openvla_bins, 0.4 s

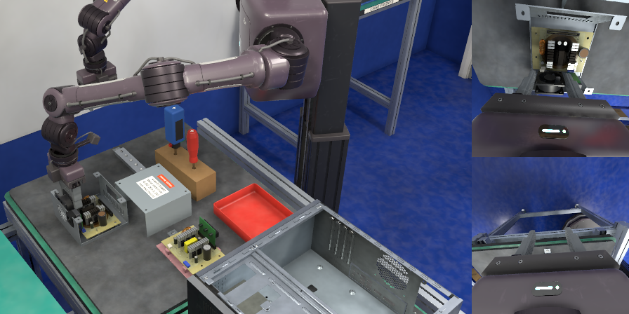R -419 -169 1987, -2 80 61, 79 -36 50, 61. L -425 102 1658, -2 79 61, 62 49 -62, 59. Base. Camera 1183, 2 -79 -61

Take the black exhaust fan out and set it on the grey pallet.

128 128 128 128 128 128 141 129 100 106 128 128 128 114 128 128 128
